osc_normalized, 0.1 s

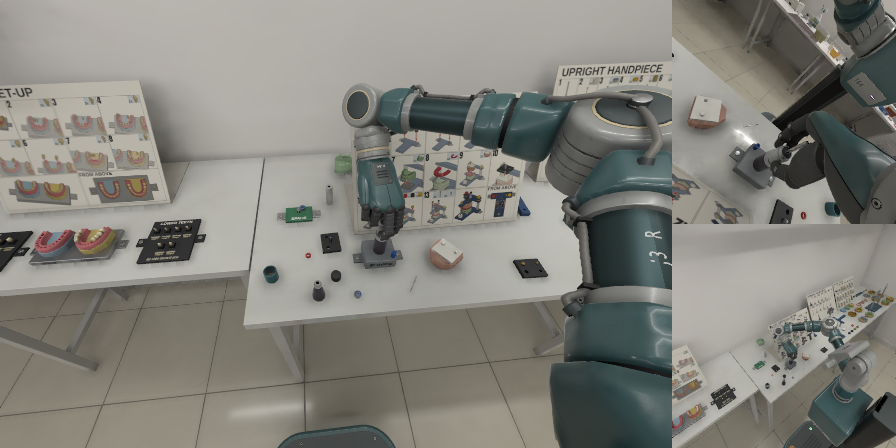R 469 -139 111, -5 0 -100, -99 -12 5, 18, tips 17 29 124, 25 62 126, 6 62 125, -10 43 56, -22 42 51. Base. Head -6 49. Camera 131 -11 517, 65 -6 -75, -10 -100 0

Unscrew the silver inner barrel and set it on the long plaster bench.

[0.000, -0.003, 0.000, 0.001, -0.005, -0.215, 0.58, -0.002, -0.011, 0.001, 0.000, 0.000, 0.000, 0.000, 0.013, 0.001, 0.000, 0.000, 0.000, 0.000, 0.000, 0.000, 0.000, 0.000, 0.000, 0.000, 0.000]
